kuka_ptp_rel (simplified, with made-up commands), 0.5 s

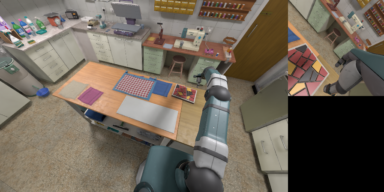R joints 5 71 43 34 -9, 824 -58 204, -9 -8 -99, 100 3 -9, 40, tips 15 9 125, 15 85 126, 7 43 74. Torso joints 851. Base. Head 19 53. Camera 10 197 914, 57 20 -80, 33 -94 0

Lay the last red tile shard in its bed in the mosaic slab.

PTP_REL {A1 0.13, A2 0.53, A3 -1.19, A4 0.91, A5 -0.08}
GRIP(40.0)
